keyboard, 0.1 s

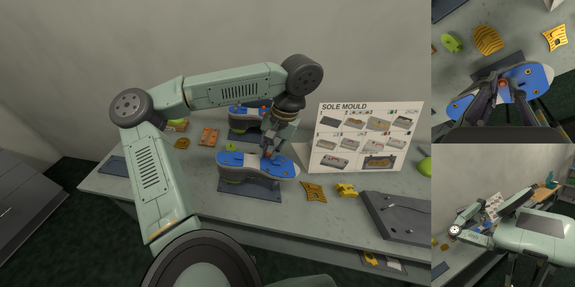R 176 359 317, 0 100 -1, 79 -1 -61, 21. Base. Head -12 45. Camera 1349, 0 71 71, 100 0 0

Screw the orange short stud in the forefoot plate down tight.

> r1 q12 z11
